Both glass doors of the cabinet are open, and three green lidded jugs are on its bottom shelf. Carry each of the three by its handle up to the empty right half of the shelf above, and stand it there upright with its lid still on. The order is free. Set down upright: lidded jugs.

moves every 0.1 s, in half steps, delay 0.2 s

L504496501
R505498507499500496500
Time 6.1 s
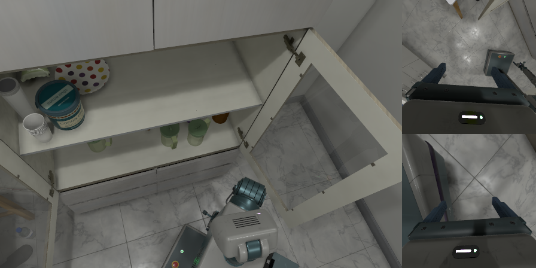C561 R582999351494599512543492590110e592864334 L402753181500600500545500589110e486706148

R513498519494500487460
R522494533490502478460
R528488544485502471460
R533478553480502466500
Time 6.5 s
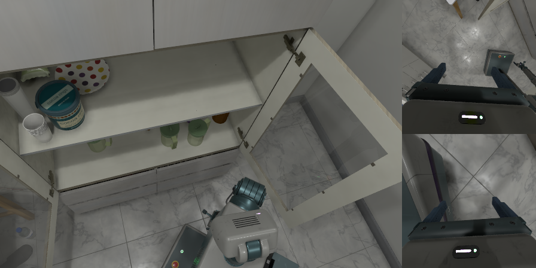C561 R583999352498599510543492590110e592864334 L402752180500600500545500589110e486706148

R534466559474502465500
R534450567472500464471
R533434573470500466500
R533418582472498466500
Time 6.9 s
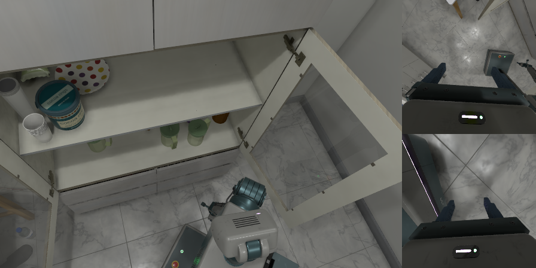C561 R589999361518598498542494590061e593863340 L402752181500600500545500589110e486706148

R532408588473496469500
R528402589479492470500
R522396588483488472500
R515392584488486475500
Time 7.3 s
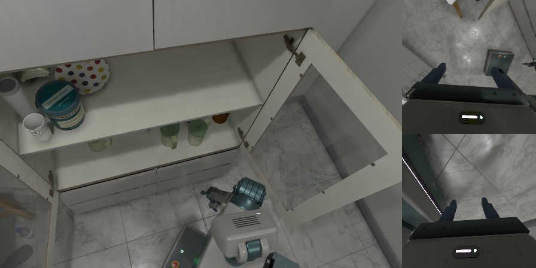C561 R594990375537591483540500592060e600861349 L402752181500600500545500589110e486706148

R509388581492484476500
R500386577496480479500
R488384575499476482500
R480384572505474485500
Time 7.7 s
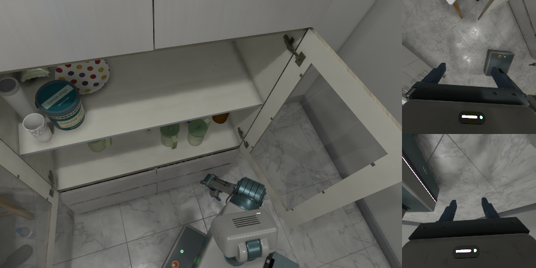C561 R596971390551584481532501595060e607858356 L402752181500600500545500589110e486706148

R471382568508472487500
R467382565512470488500
R464382562516470491500
R464380562520470494500
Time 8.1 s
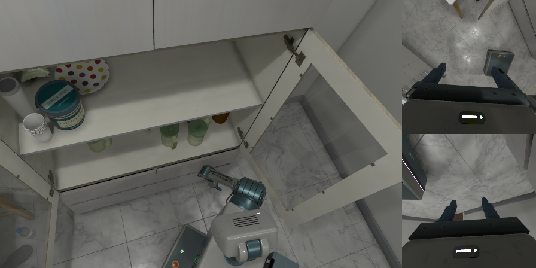C561 R592951402561579492517497598060e614854360 L402752181500600500545500589110e486706148

R464380562521468496500
R466378563521468498500
R468378563523468498500
R470378563523468498500
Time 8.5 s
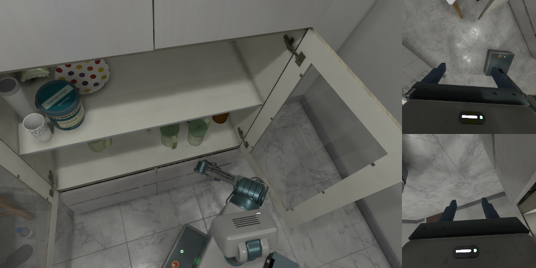C561 R586933411563577509501487599060e620851363 L402752181500600500545500589110e486706148

R468378563523468498500
R467378565522466500500
R463378564520466500500
R461380568519466497500
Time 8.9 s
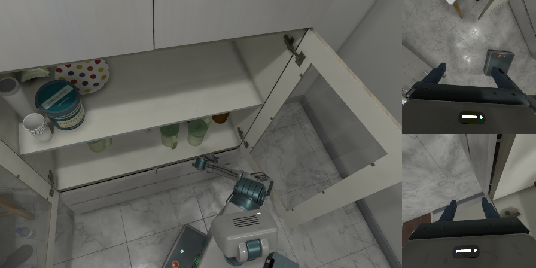C561 R580909423559573533480474594060e626846368 L402752181500600500545500589110e486706148

R456382569517466497500
R451388574513466494500
R446394579507468493500 L502498500
R445404587502472490500
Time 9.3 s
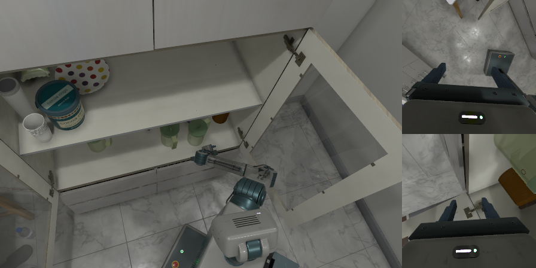C561 R572889434551568552461464585060e629839377 L402752181500600500545500589110e486706148

R446414594498474487500
R450430603490478486500
R455444610483482485500
R460458615474484485500
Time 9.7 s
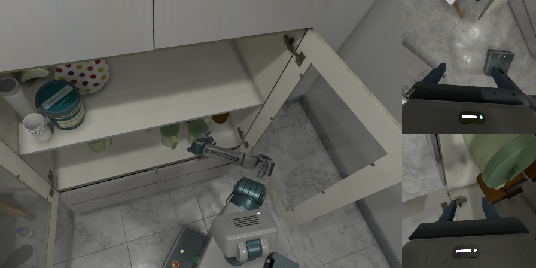C561 R563873449546565561445467577060e625833389 L402752181500600500545500589110e485706148

R466472614468488488500
R473486603465490491500
R480496586466492496500
R486504564470492498500
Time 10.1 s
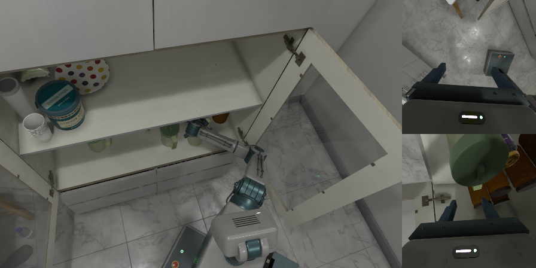C561 R556866469547570554437484576060e614830400 L402752181500600500545500589110e486706148

R491506547476494499500
R494504529484496501500
hold
hold
